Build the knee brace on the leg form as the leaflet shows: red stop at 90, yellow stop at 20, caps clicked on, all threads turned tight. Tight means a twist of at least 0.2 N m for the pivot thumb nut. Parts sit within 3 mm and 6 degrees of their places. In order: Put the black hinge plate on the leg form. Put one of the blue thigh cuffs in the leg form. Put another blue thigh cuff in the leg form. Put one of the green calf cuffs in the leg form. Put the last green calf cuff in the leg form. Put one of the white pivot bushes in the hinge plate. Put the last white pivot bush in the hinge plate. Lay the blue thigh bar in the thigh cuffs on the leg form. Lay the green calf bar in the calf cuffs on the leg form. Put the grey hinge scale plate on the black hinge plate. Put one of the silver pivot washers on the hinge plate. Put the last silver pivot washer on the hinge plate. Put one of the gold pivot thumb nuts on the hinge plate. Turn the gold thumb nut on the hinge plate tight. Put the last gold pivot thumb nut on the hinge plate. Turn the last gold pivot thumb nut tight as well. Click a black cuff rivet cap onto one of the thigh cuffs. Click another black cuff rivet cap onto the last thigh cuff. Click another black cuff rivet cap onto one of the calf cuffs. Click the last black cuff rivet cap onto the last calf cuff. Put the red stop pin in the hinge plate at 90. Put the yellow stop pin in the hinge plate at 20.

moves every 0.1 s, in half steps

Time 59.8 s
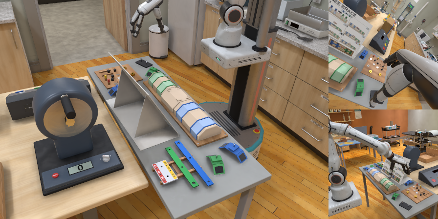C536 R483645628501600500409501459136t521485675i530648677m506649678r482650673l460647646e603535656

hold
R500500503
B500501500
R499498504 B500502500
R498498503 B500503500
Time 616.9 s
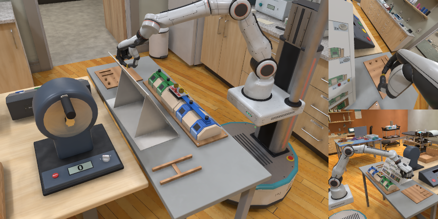C536 R458680590498600500413498549000t524552654i526579657m509565589r485561580l469559573e593595585

R603486463502526497500
R599490458502526497500
R599492451501524496500
R597494447501524496500
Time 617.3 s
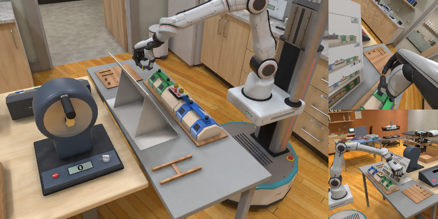C536 R480678581497600501424497564000t524552654i526579657m509565589r485561580l469559573e609587582

R594498444501524496500
R590502444501524496500
R587500444501524496500
R581500445498522496500
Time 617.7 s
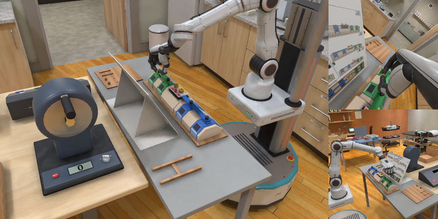C536 R499677569496600502437496577000t524552654i526579657m509565589r485561580l469559573e619585581

R576500449498520496500
R570502454499518494500
R562502458501516496500
R556504464500516497500
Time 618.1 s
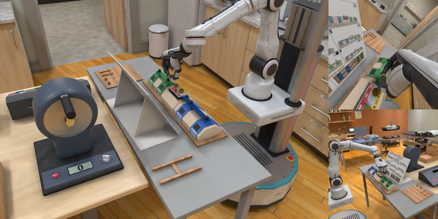C536 R514677559496600502448496585000t524552654i526579657m509565589r485561580l469559573e624584581

R549504469500514497500
R541506473498508496500
R536508477498504496500
R527510483500502497500
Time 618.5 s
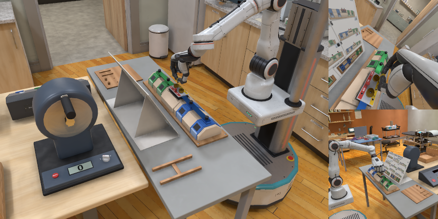C536 R524679553497600502454497589000t524552654i526579657m509565589r485561580l469559573e626584580

R517512490
R509512494
R504508498
R502504501
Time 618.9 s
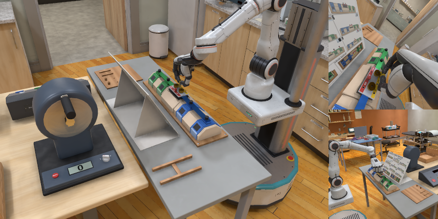C536 R526681551497600502455497589000t524552654i526579657m509565589r485561580l469559573e626584580

hold
hold
hold
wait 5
R499500502
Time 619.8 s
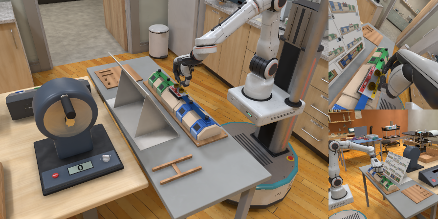C536 R526681551498600502455497589000t524552654i526579657m509565589r485561580l469559573e626584580

hold
R500500503
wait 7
R499500502
R499502502500500497500
